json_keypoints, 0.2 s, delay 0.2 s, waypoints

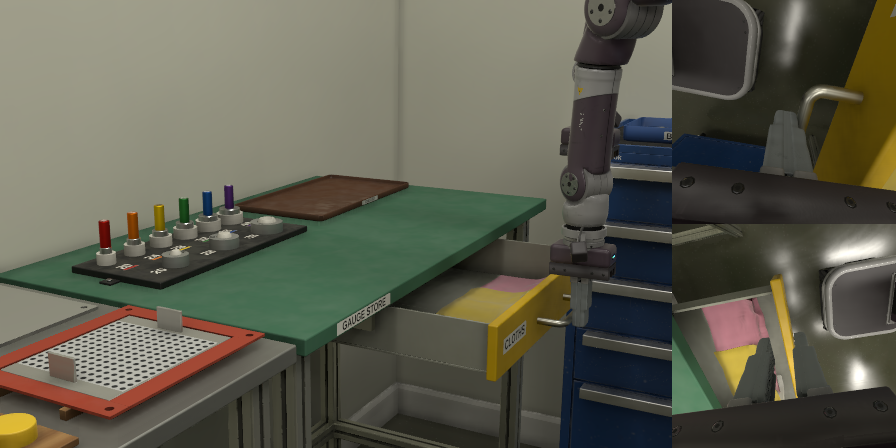R 418 -202 919, 1 0 -100, -100 -1 -1, 22. L 354 26 764, -2 1 -100, 100 2 -2, 0. Base. Camera -35 1430 1262, 50 -83 -23, -86 -52 -1
{"right": {"points": [417.2, -202.7, 1038.7, 439.3, -202.3, 918.8, 396.9, -202.5, 918.5]}, "left": {"points": [355.7, 24.1, 883.9, 363.7, 25.8, 763.7, 343.7, 25.4, 764.1]}, "base": [0.0, 0.0, 0.000]}

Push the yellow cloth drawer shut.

{"right": {"points": [417.8, -202.0, 1038.4, 440.1, -201.8, 918.6, 397.7, -202.0, 918.2]}, "left": {"points": [377.0, 23.8, 883.1, 386.0, 24.2, 763.0, 365.9, 24.0, 763.2]}, "base": [-0.2, -0.3, 0.000]}
